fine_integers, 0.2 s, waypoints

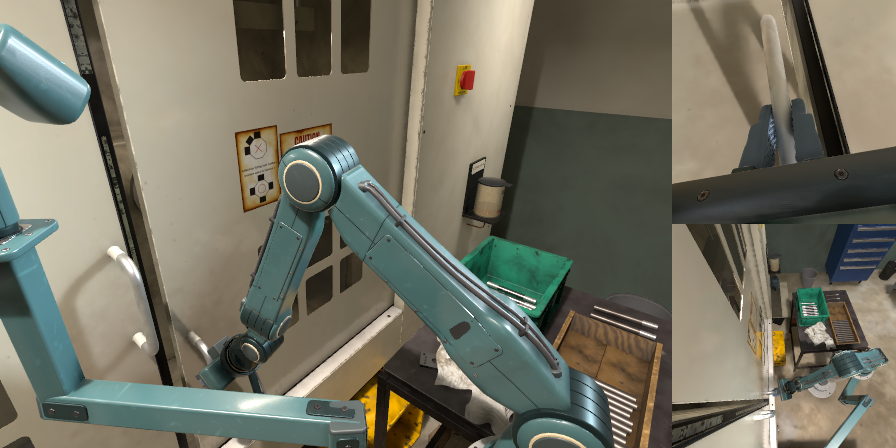R 300 460 834, 39 54 -74, -81 59 0, 16. Camera -261 253 1418, 90 -6 -42, -6 -100 0
29955,46038,83378,-11161,21831,4295,1598

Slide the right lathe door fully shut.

29018,47099,83178,-11357,21751,4372,1166
